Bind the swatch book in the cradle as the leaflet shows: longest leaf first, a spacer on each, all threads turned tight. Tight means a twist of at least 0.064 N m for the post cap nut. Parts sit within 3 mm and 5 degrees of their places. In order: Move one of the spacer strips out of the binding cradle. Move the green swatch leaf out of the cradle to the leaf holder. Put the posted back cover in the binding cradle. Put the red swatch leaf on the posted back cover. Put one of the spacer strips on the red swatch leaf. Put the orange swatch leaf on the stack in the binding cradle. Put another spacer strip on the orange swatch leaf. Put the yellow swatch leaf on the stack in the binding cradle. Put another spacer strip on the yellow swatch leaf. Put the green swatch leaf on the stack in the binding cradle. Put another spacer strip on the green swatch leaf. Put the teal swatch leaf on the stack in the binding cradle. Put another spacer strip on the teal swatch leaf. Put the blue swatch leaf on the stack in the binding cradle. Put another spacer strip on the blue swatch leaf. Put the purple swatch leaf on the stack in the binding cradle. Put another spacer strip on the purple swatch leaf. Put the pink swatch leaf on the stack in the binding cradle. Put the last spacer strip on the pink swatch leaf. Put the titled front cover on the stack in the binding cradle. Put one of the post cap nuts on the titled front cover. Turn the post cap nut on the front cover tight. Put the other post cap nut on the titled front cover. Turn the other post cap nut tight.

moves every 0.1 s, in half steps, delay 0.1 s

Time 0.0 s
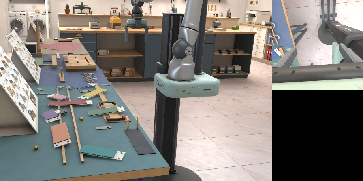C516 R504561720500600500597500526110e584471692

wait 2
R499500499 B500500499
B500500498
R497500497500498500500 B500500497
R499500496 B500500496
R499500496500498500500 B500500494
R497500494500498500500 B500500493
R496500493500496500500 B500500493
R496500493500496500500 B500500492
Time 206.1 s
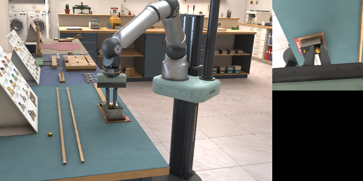C516 R480604543500600500400500499014e536507603

R500500500501558501500
hold
hold
R500500500500500500510
R500500500500500500507
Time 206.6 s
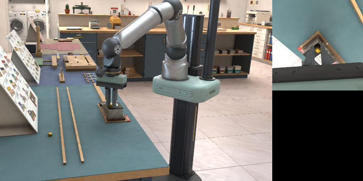C516 R480604543500600500406500535014e540509601

hold
hold
R500500500500498500500
R500500500500466500500
R500500500500420500500
R500500500500394500500
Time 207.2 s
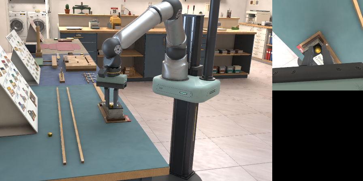C516 R480604543500600500401500517021e539508601

R500500500500386500500
R500500500500386500500
R500500500501388499500
R500500500501388499500
R500500500499386499500
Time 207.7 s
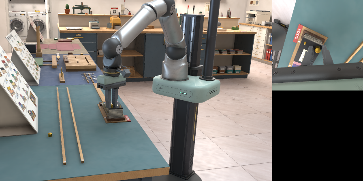C516 R480604543500600500439500421021e532505606

R500500500499386499500
R500500500500388500500
R500500500500388500500
R500500500501388499500
R500500500501386499500
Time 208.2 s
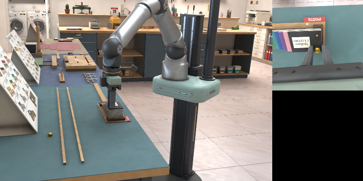C516 R480604543500600500541500409021e524504611

R500500500500386500500
R500500500500388500500
R500500500500388500500
R500500500500386500500
R500500500500386500500
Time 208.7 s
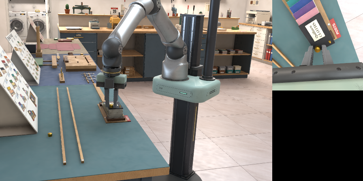C516 R480604543500600500600500494021e516504615

R500500500501388499500
R500500500501388499500
R500500500500388500500
R500500500500386500500
R500500500500386500500
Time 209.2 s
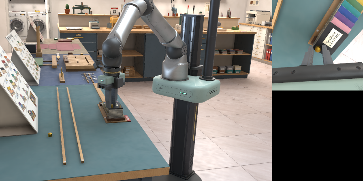C516 R480603543500600500552500585021e509506619

R500502500499390499500
R500500500499422499500
R500500500500468500500
hold
R500500500500500500500
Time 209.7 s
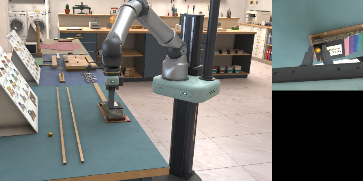C516 R480604543500600500487500599021e503508623

hold
R500500500500500500489
hold
R500500500500502500500
R500500500500536500500
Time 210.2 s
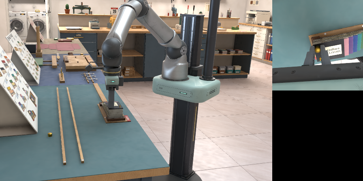C516 R480603543500600500487500599014e503508623

R500500500500584500496
R500500500500610500505
R500502500500614500500
R500502500500616500500
R500500500501616501500
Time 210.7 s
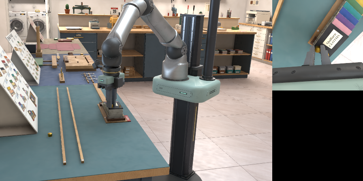C516 R480604543500600500567500575014e508506620

R500500500501616501500
R500502500500616500500
R500502500500616500500
R500500500500616500500
R500500500500616500500
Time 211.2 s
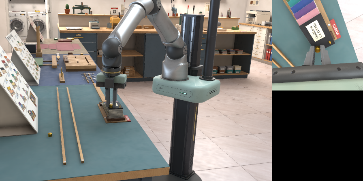C516 R480604543500600500596500473014e517504615

R500502500500616500500
R500502500500616500500
R500500500501616501500
R500500500501616501500
R500500500499616501500
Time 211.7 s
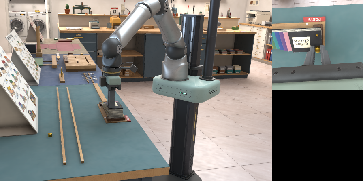C516 R480604543500600500519500402014e525504610

R500502500499616501500e521504487
R500502500500616500500
R500500500500616500500
R500500500501616501500
R500500500500616500500
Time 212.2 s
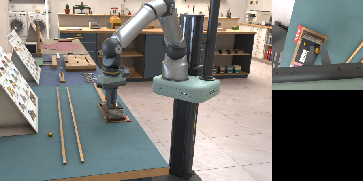C516 R480604543500600500420500439014e532505606

R500500500500618500500
R500500500501616501500
R500500500501614501500
R500500500499580501500
R500500500499534501500
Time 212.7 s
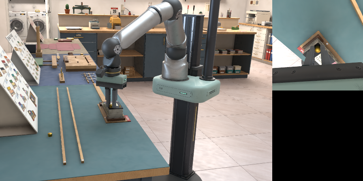C516 R480604543500600500409500541014e539509601

hold
hold
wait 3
R500500500500500500510
R500500500500500500508
hold
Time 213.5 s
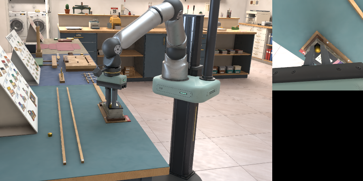C516 R480604543500600500412500548016e540509601

hold
R500500500500488500500
R500500500500446500500
R500500500500404500500
R500500500500386500500
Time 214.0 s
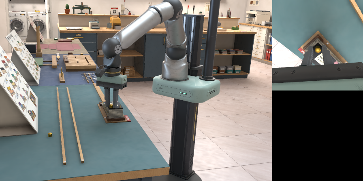C516 R480604543500600500405500531022e539508601

R500500500500384500500
R500500500500384500500
R500500500501382499500
R500500500501382499500
R499500501500384500500
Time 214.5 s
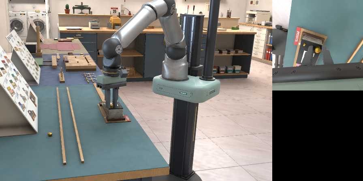C516 R480604543500600500429500429022e531505606

R499500501500384500500
R500500500500384500500
R500500500500384500500
R500500500501384499500
R500500500501384499500
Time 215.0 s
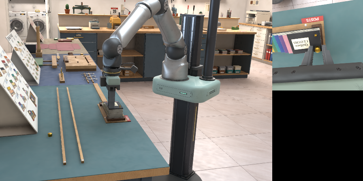C516 R480604544499600500532500405022e524504611

R500500500500384500500
R500500500500384500500
R500500500501384499500
R500500500501384499500
R500500500499384499500
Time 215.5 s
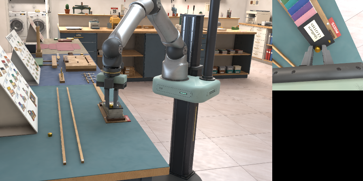C516 R480604543500600500599500487022e516504616

R500500500499384499500
R500500500500384500500
R500500500500384500500
R500500500500396500500
R500500500500438500500
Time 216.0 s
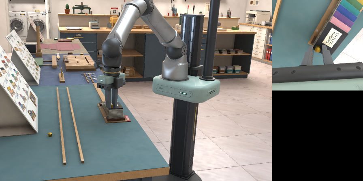C516 R480604543500600500555500583022e508506620

R501500499500480500500
R500500500
hold
R500500500500500500487
hold
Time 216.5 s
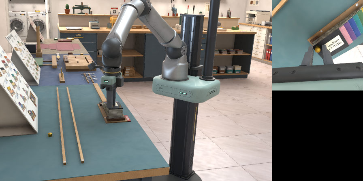C516 R480604543500600500530500595022e506507621

hold
hold
R500500500500512500494
R500500500500554500500
R500500500500596500500
